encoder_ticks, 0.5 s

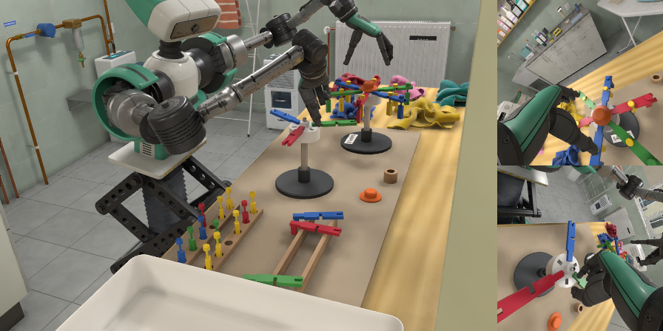R joints 106 36 -73 87 118 -86 -69, 508 -52 202, 25 4 -97, -49 86 -9, 9, tips 15 29 124, 15 63 125, 6 43 75, -10 40 66, -21 39 59. L joints 117 59 -76 100 75 -92 48, 561 274 267, 0 -1 -100, -98 -18 0, 96, tips 15 12 123, 21 -106 124, 4 -106 125, -13 -107 122, -28 -104 102. Torso joints 194. Base. Camera 851 -1135 640, -40 80 -44, 91 42 -7
3250,2453,1222,3038,3386,1066,1267,9,15,29,124,15,63,125,6,43,75,-10,40,66,-21,39,59,3381,2723,1178,3184,2899,1006,2594,96,15,12,123,21,-106,124,4,-106,125,-13,-107,122,-28,-104,102,194,0,0,2048

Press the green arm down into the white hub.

3270,2438,1234,2999,3395,1027,1266,13,16,29,124,15,69,126,6,43,75,-10,41,65,-22,39,60,3383,2724,1179,3185,2900,1005,2594,96,15,12,123,21,-106,124,4,-106,125,-13,-107,122,-28,-104,102,194,0,0,2048
